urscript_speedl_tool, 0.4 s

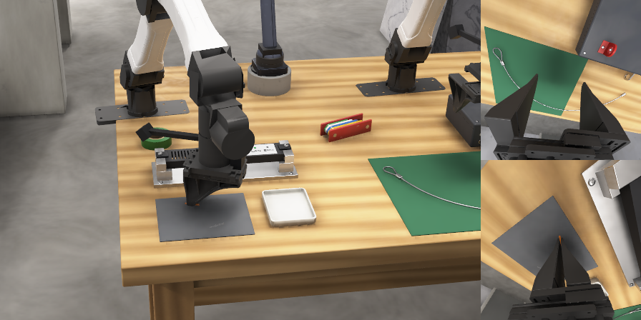R -79 774 1184, -1 100 2, 23 -1 97, 3. L 450 669 1359, -2 100 2, 97 2 23, 75. Camera 788, 1 50 86, 100 -1 0

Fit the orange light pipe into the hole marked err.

speedl(in_tool([-0.004, -0.004, -0.024, 0.03, -0.01, -1.16]), a=5) # right
rq_move(249) # right
speedl(in_tool([0.000, 0.000, 0.000, 0.00, 0.00, 0.00]), a=5) # left
rq_move(0) # left
